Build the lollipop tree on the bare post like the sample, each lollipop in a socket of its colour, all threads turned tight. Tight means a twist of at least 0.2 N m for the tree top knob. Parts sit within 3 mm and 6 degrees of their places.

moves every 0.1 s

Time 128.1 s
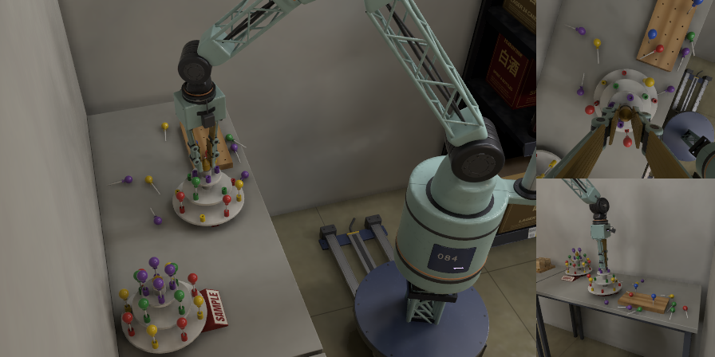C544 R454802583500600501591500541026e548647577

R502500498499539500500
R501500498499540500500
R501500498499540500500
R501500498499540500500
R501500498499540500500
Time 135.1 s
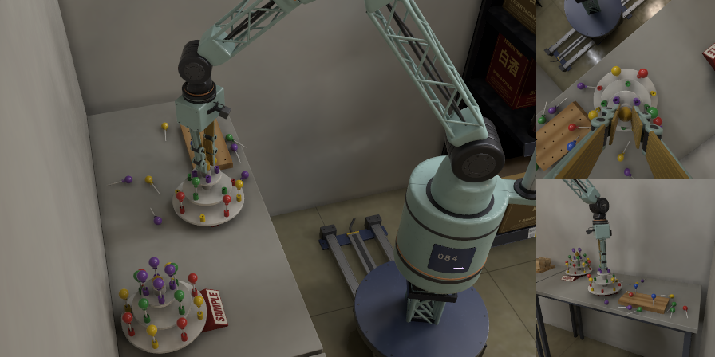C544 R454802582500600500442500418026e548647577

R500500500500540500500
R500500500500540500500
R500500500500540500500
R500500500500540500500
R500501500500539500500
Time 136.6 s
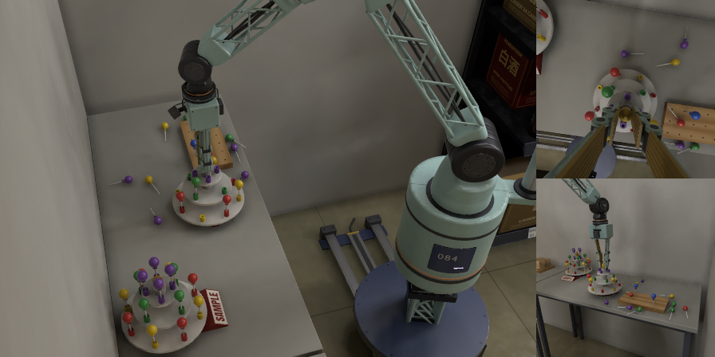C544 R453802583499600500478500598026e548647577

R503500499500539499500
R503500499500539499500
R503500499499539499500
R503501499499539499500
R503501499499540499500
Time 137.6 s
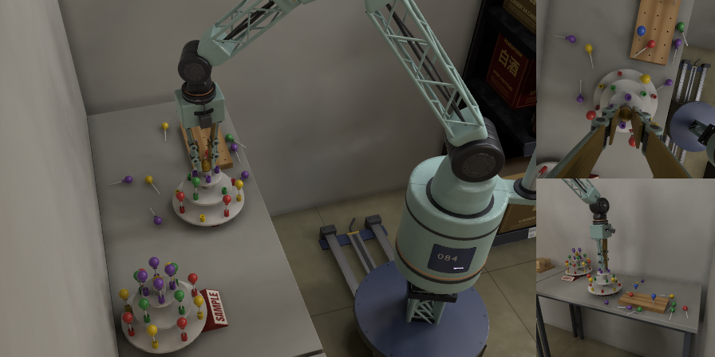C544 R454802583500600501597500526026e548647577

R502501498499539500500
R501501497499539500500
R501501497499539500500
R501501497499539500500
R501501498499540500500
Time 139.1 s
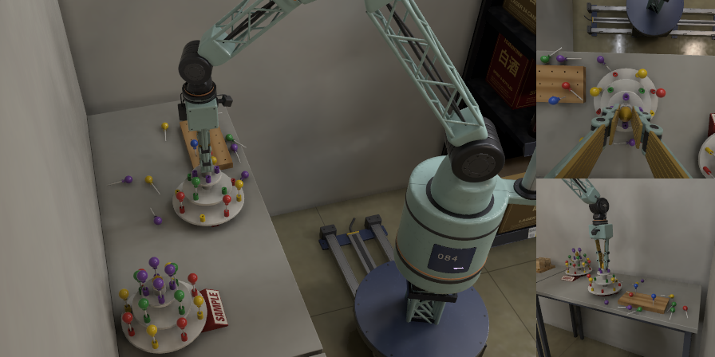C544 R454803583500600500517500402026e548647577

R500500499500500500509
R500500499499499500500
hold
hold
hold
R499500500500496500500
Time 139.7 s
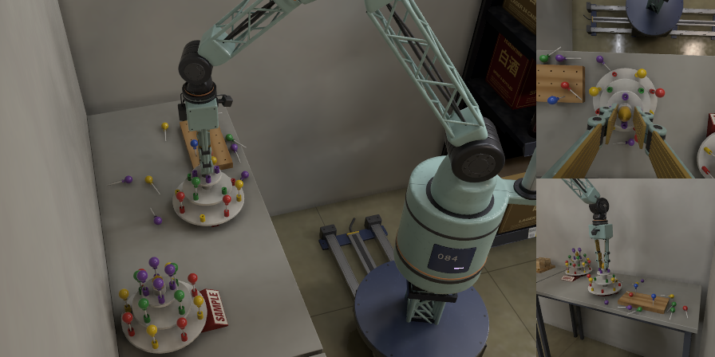C544 R454803582500600500518500402035e548647577

R499500500500481500500
R500500500500467500500
R501500500500461500500
R500500500500461500500
R500500500500461500500
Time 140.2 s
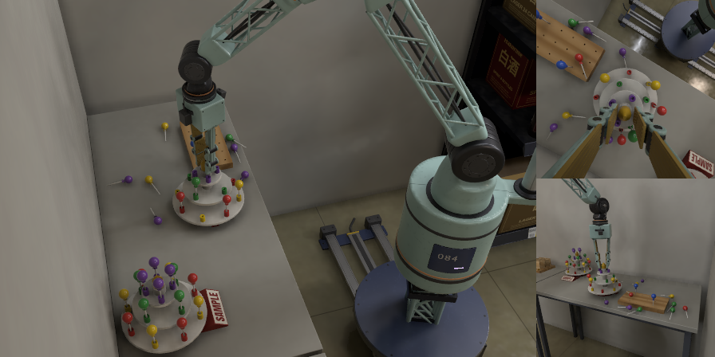C544 R454803582500600500569500427035e548647577

R500500500500461500500
R500500500500461500500
R500500500500461500500
R500500500500461500500
R500500500500461500500
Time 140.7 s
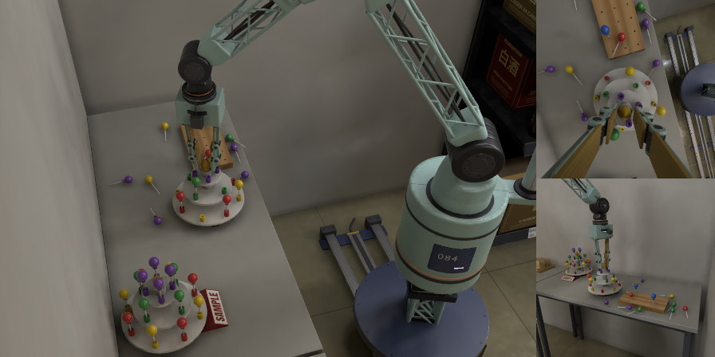C544 R454803582500600500600500494035e548647577

R500500500500460500500
R500500500500461500500
R500500500500461500500
R500500500500461500500
R500500500500461500500
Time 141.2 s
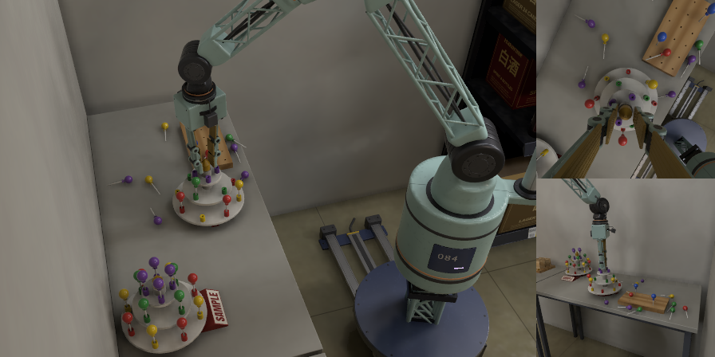C544 R454803582500600500576500565035e548647577

R500500500500461500500
R500501500500461500500
R500501500500461500500
R500500500500461500500
R500499500500461500500
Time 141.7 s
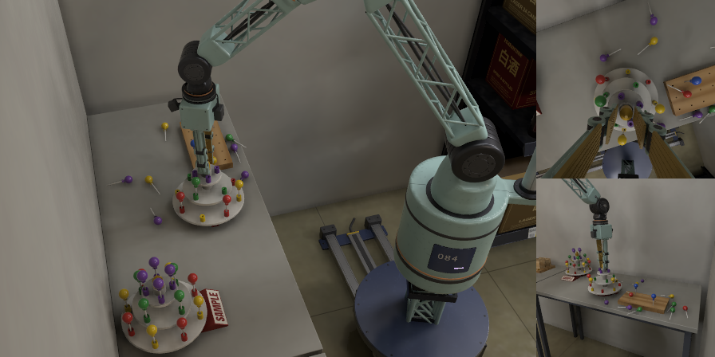C544 R454803582500600500510500599035e548647577

R500500500500461500500
R500500500500461500500
R500500500500461500500
R500500500500461500500
R500500500500461500500
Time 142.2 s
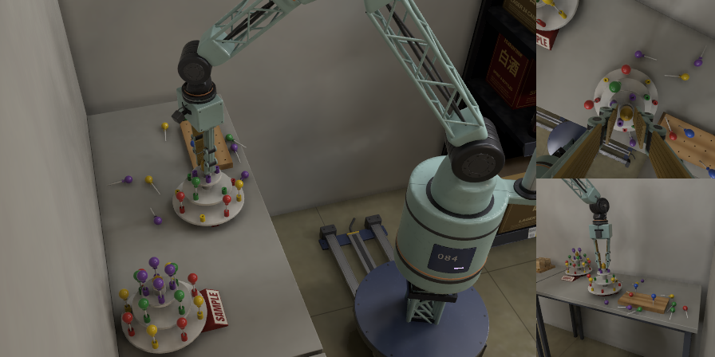C544 R454803582500600500439500579035e548647577

R500500500500461500500
R500500500500461500500
R500500500500460500500
R500500500500461500500
R500500500500461500500
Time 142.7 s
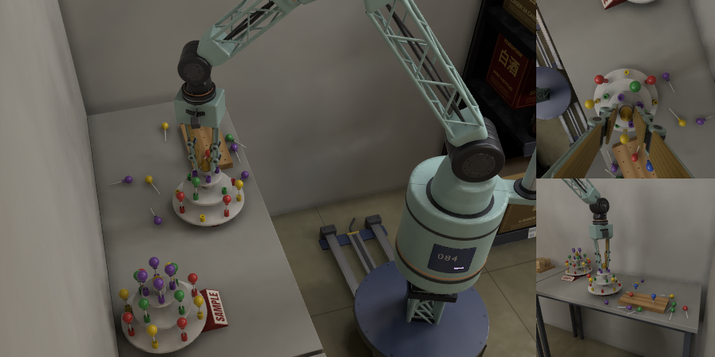C544 R454803582500600500401500515035e548647577

R500500500500461500500
R500500500500461500500
R500500500500461500500
R500500500500461500500
R500500500500461500500
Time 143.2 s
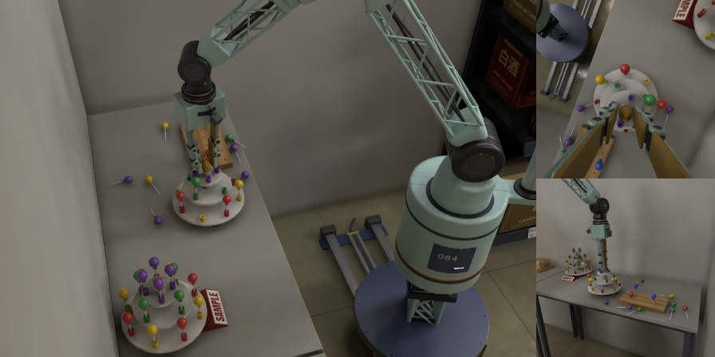C544 R454803582500600500418500443035e548647577

R500500500500461500500
R500500500500463500500
R500500500500466500500
R500500500500478500500
R500500500500492500500
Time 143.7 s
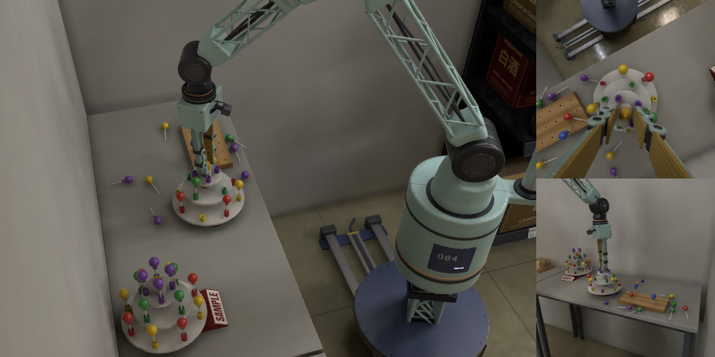C544 R454803582500600500468500405035e548647577

hold
R500500500499500500465
hold
hold
hold
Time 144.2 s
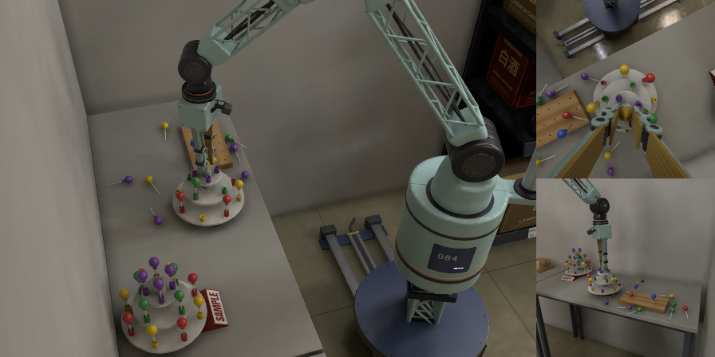C544 R454803583500600500469500405026e548647577

hold
hold
R500500499500517500500
R500500499500534500500
R500500499500540500500
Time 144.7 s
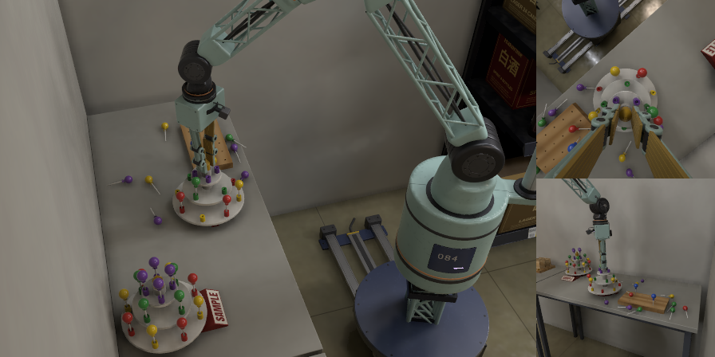C544 R454803582500600500440500420025e548647577

R500500500500540500500
R500500500500540500500
R500500500500541500500
R500500500500540500500
R501500500500539500500
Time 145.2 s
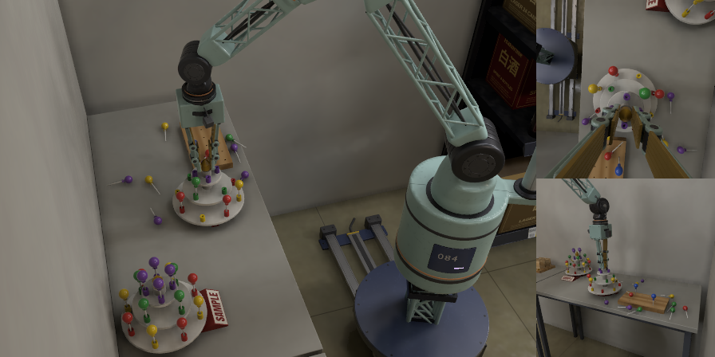C544 R454803582500600500401500485025e548647577

R501500500500540500500
R501500500500540500500
R501500500500539500500
R501500500500539500500
R502500500500540500500
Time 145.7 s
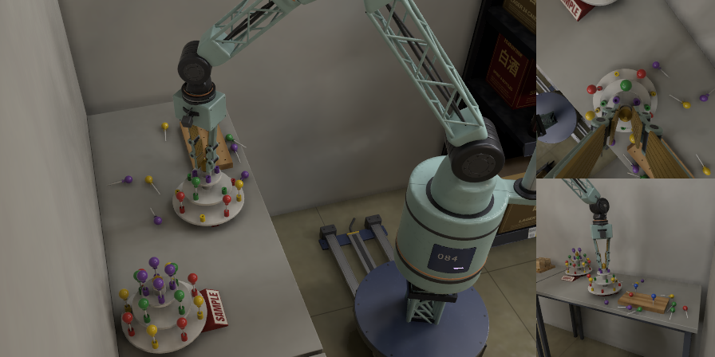C544 R453803582500600500418500558025e548647577

R502500500500540500500
R502500500500540499500
R502500500500539499500
R502500500500539499500
R503500500500540500500
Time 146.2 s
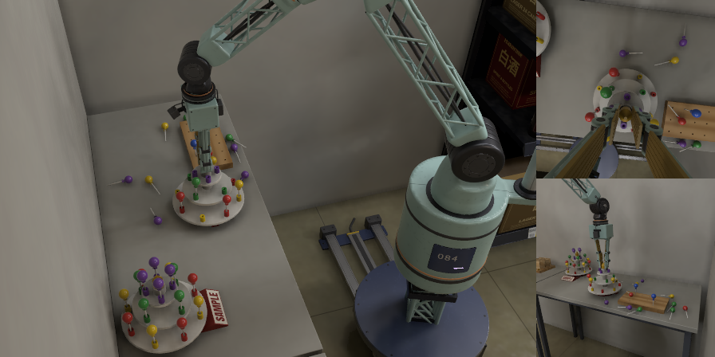C544 R453803583500600500481500598025e548647577

R503500499500540500500
R503500499499540499500
R502500499499540498500
R502500499499540499500
R501500499500540500500
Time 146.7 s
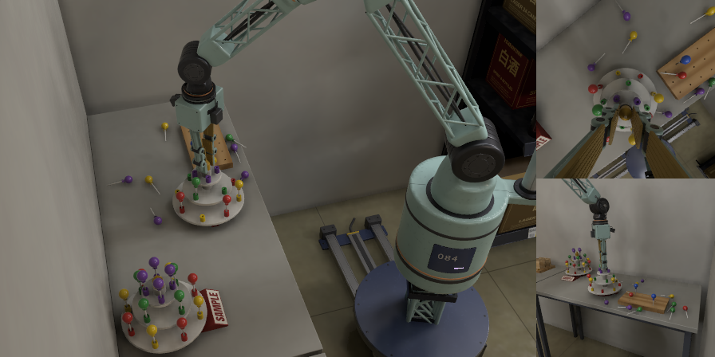C544 R454803582500600500554500584026e548647577

R501500499500540500500
R500500499499540500500
R500500500499541500500
R500500501500541500500
R500500501500539500500
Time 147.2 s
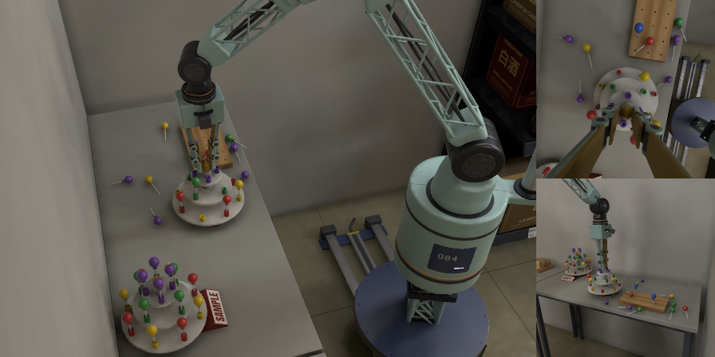C544 R454803582500600500597500523026e548647577

R501500501500534500500
R501500500500525500500
R501500500500512500500
hold
hold
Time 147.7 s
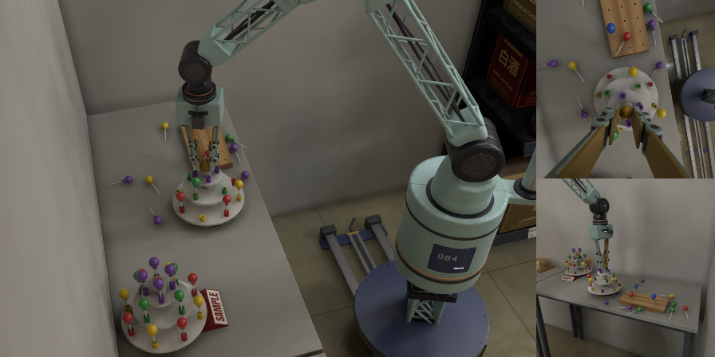C544 R454803582500600499600500494026e548647577

R501500501500517499500
R501500501500534499500
R501500500501540500500
R502500500501541500500
R502500500500541500500
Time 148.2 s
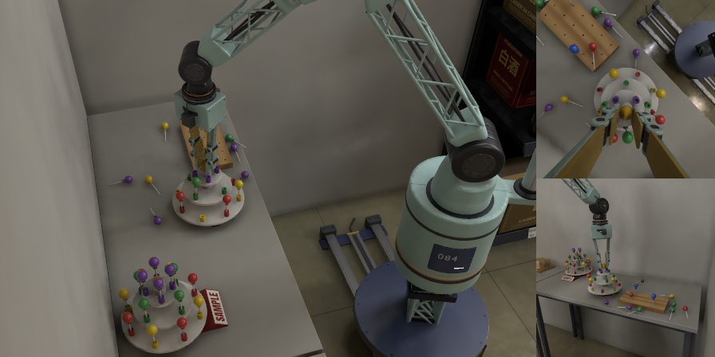C544 R453803582499600500576501435026e548647577

R502500500499538499500
R502500499500533499500
R501500499500522500500
R501500499500509500500
hold
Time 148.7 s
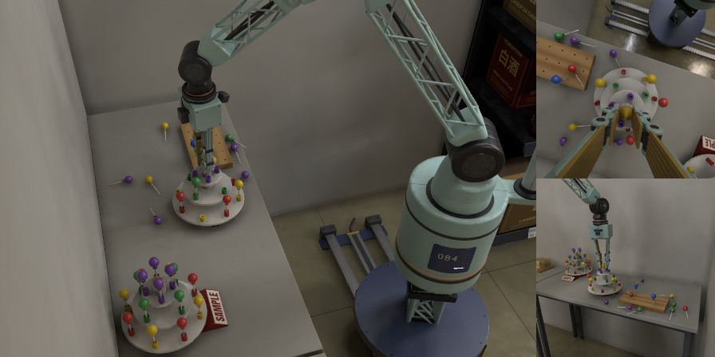C544 R454803583500600500544500410026e548647577

hold
R501500499500500500510
hold
hold
hold
R500498500
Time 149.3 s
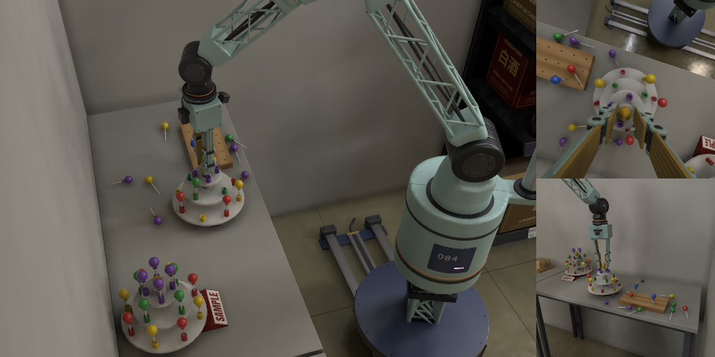C544 R454803582500600500544500410036e548647577

R500493500
R500485501499499500500
R498473502498497501500
R492469505496494502497
R480477512493490503500
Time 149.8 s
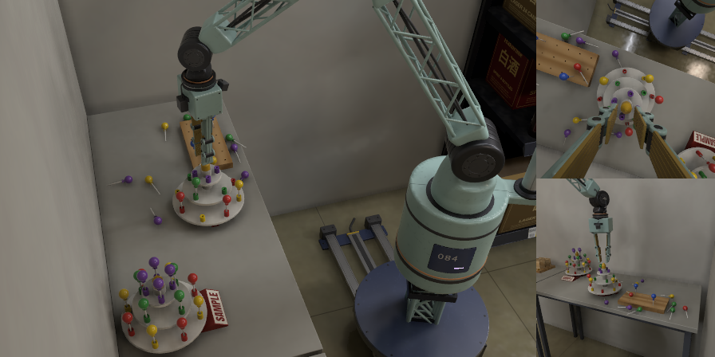C544 R452792583498600497549499413036e553643578

R470492517490486504500
R468504518489485505500
R470510517489485505500
R472513516489486506500
R475515515489486506500
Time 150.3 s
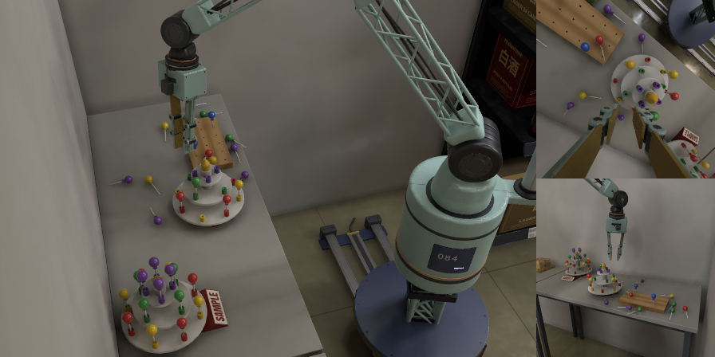C544 R437793592494597477571488430033e542652591

R477516514489486506500
R477518513489486506500
R478518513489486507500
R479518513489486507500
R480520512489486506500
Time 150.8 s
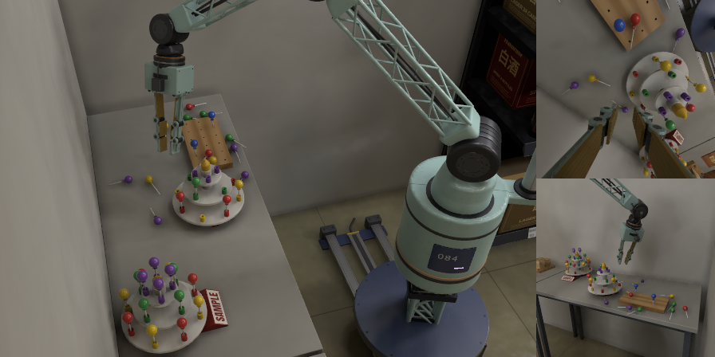C544 R424801599494590457588485455033e528668605

R480520511489486506500
R480521511489486506500
R480523512489486506500
R480525511489486506500
R481525510489486506500
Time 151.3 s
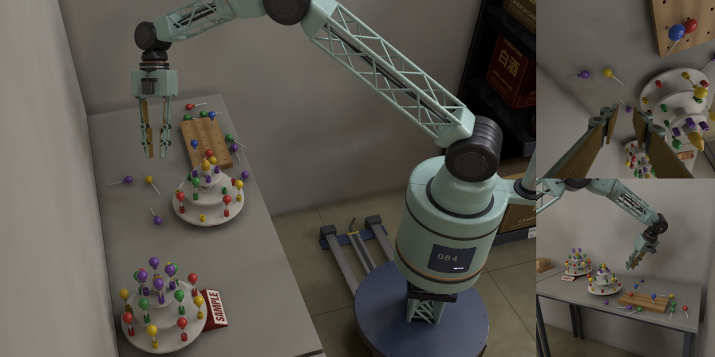C544 R413813605501580440598487485033e512693619

R483526509490487506500
R484527508490488505500
R486528506490489505500
R488532506490489504500
R492529504492491504500
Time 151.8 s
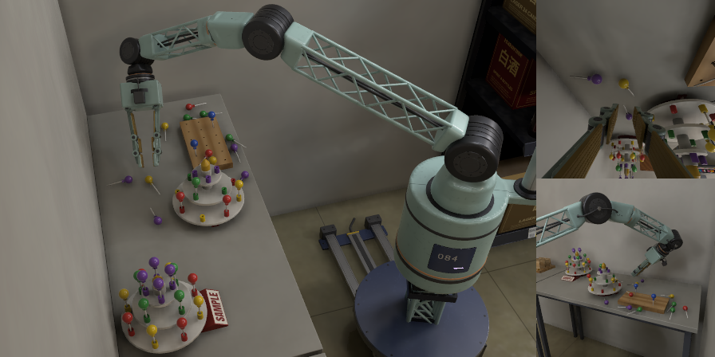C544 R405827610511569429599495511033e498727629

R495527503493493503500
R498518501495496502500
R498514500497498502500
R500506499498499501500
hold
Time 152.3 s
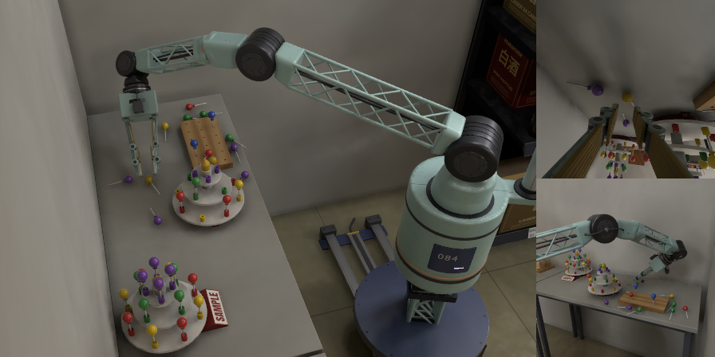C544 R403836611515564425598500520033e494744631

hold
hold
R500501500
R500507500
R500513501
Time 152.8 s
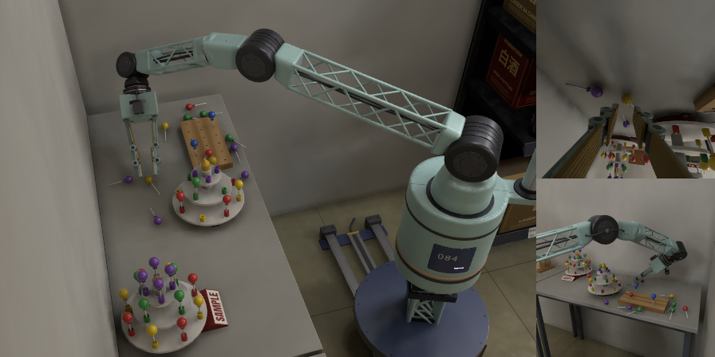C544 R403837611515564425598500519033e494745632

R500514501
R500510500
R500506500
R500504500
R500502500
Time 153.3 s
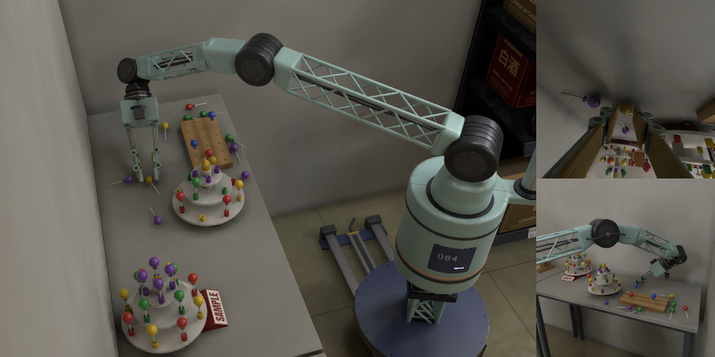C544 R403842611515564425598500519033e493748632

R500501500500500500467
hold
hold
hold
hold
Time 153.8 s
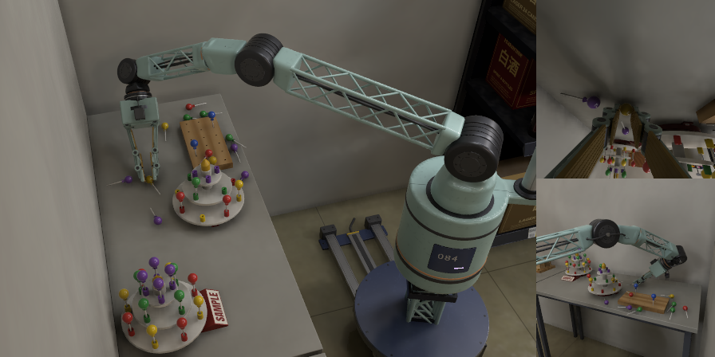C544 R403842611515564425598500519024e493748632

hold
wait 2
R500495500500500501500
R500488499501499502500
R502481498504496506500
R504477496507492511500
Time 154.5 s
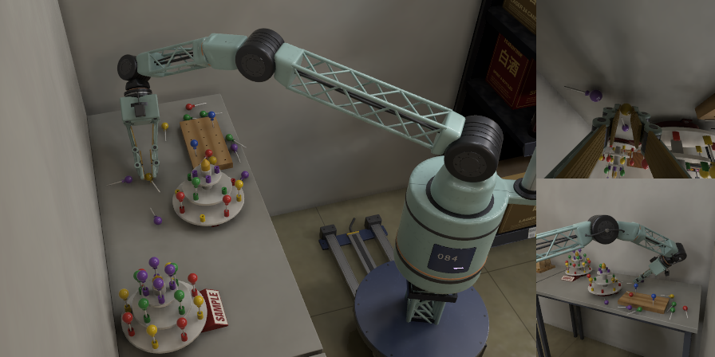C544 R404838610514565426598504522023e495742631

R507476494508490514500
R509479493509489514500
R510482492509489514500
R511483491509490514500
R510485491509490514500
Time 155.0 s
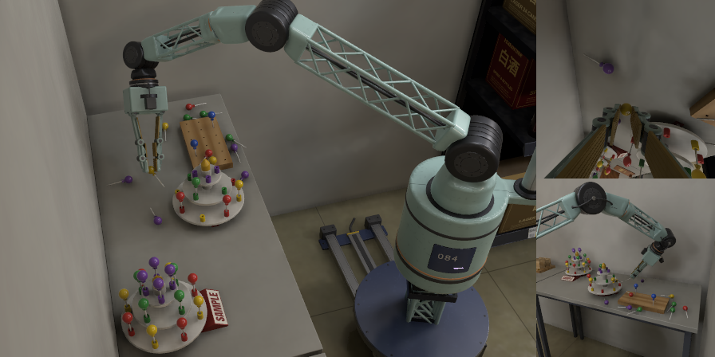C544 R409827606507578437587526541023e503711622

R510486491509489514500
R510487491509489514500
R511487491508490514500
R511488491508490513500
R511488491508490513500
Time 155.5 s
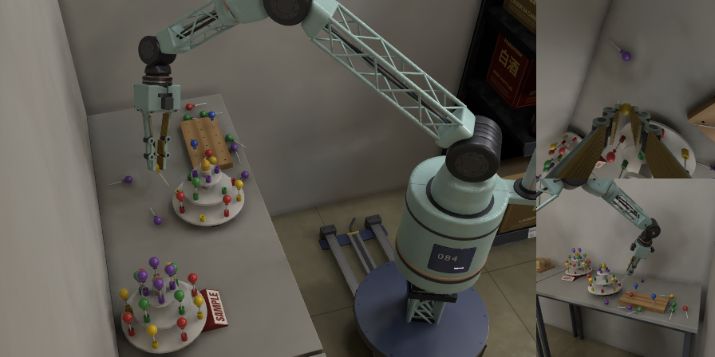C544 R414820601494586449567541561023e515686613

R511488491508490514500
R511489491508490514500
R512490490508490514500
R512490490508490513500
R513490490508490513500
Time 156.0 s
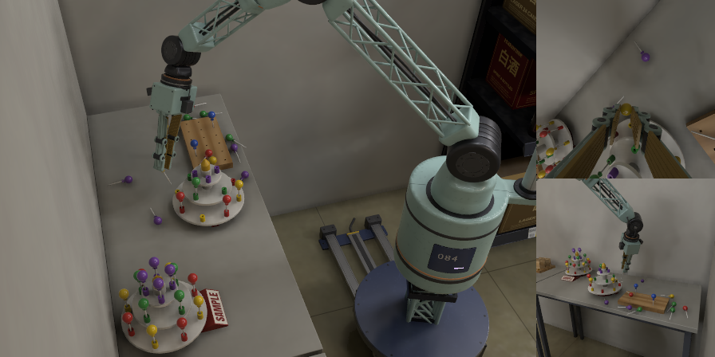C544 R421815596478589459541546578023e529667604

R513491490508490513500
R514491489507490514500
R514491488507489514500
R515493487507490513500
R516495486506491512500
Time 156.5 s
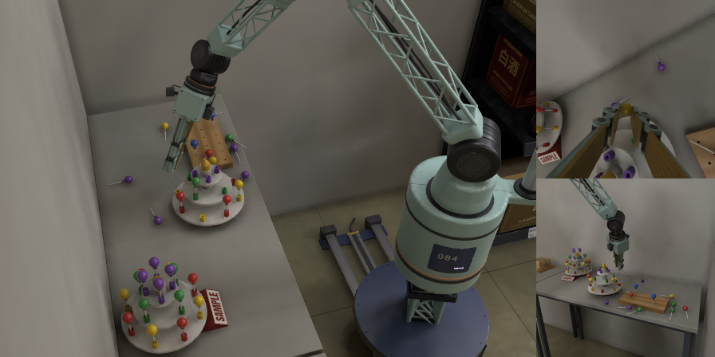C544 R428810589461586466513542590023e542654597

R515499489505492510500
R512504491504493509500
R507508494503495505500
R503508498
R500505500
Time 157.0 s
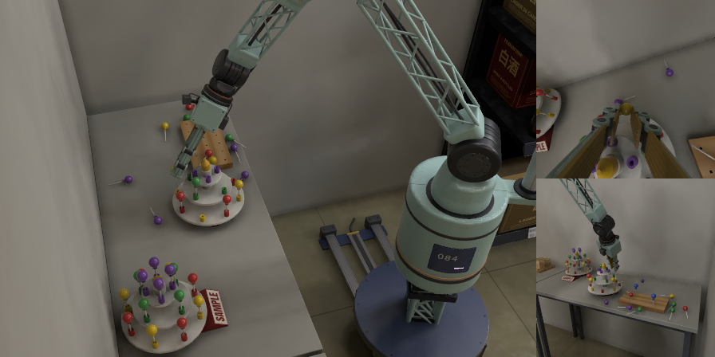C544 R434812585453582468499536593023e545651595

R500502500500499500500
hold
hold
R500504499
R500507499
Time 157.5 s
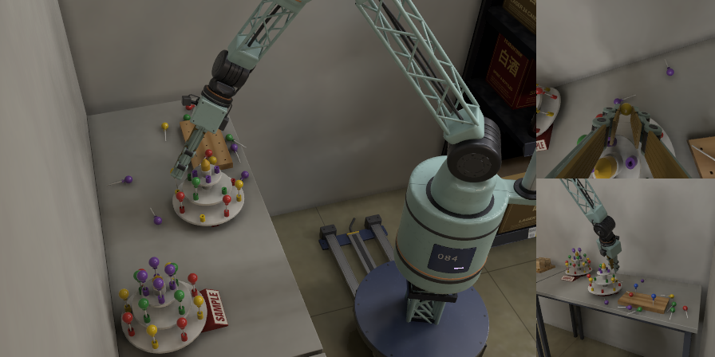C544 R434813585453582467498536593023e545651595

R499509499
R500509500
R500510500
R500509500
R500508500
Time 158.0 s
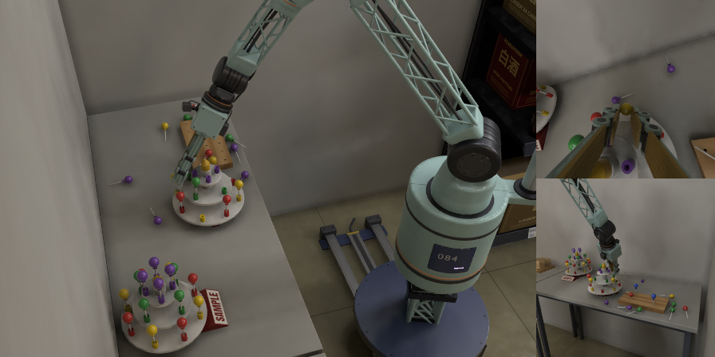C544 R434818585453582467498536593023e541654596

R501506500
R501503500
R500501500
hold
hold
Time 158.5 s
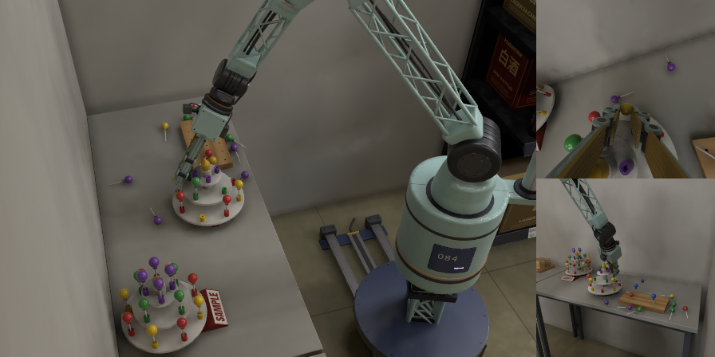C544 R434820585453582467498536593023e540655596

R500501500500500500510
hold
hold
hold
hold
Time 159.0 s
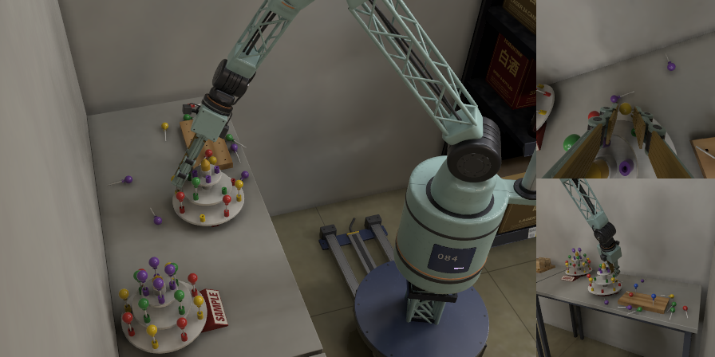C544 R434820585453582467498536593034e540655596

hold
R501497500
R502493501
R503485506
R505477513500501499500
R504478526501502497500
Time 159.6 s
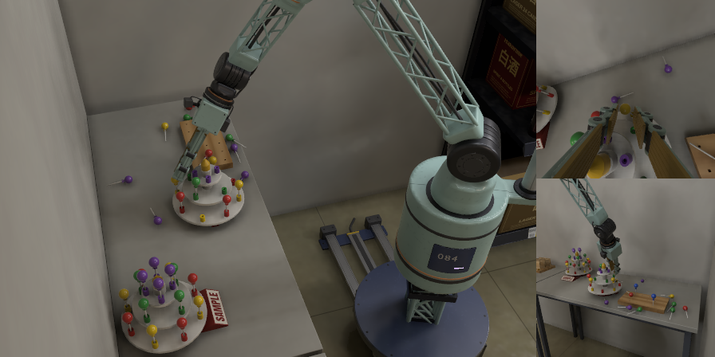C544 R435814588453582468499536593034e545651597

R500488540502504495500
R496500549502506493500
R496503552502507493500
R495505552503507492500
R495506552504508492500
